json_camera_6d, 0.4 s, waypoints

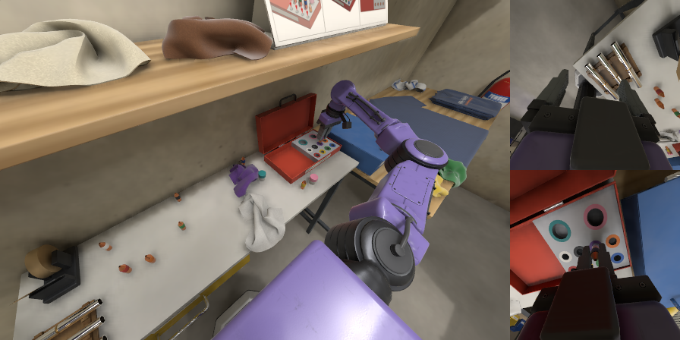R 310 -158 789, -6 59 81, 88 -35 32, 16. L -465 364 253, 1 67 74, 21 -73 66, 94. Base. Head -38 48. Camera 553, 0 -67 -74
{"right": {"position": [0.310, -0.158, 0.789], "rotation": [-0.470, -0.731, 0.494, 0.880, -0.350, 0.320], "gripper": 0.016}, "left": {"position": [-0.465, 0.364, 0.253], "rotation": [-0.978, -0.151, 0.144, 0.208, -0.726, 0.655], "gripper": 0.094}, "base": [0.000, 0.000, 0.000], "head": [-0.665, 0.838]}

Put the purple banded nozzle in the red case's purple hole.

{"right": {"position": [0.311, -0.148, 0.796], "rotation": [-0.465, -0.732, 0.498, 0.884, -0.350, 0.311], "gripper": 0.000}, "left": {"position": [-0.465, 0.364, 0.253], "rotation": [-0.978, -0.151, 0.144, 0.208, -0.726, 0.655], "gripper": 0.094}, "base": [0.000, 0.000, 0.000], "head": [-0.665, 0.838]}
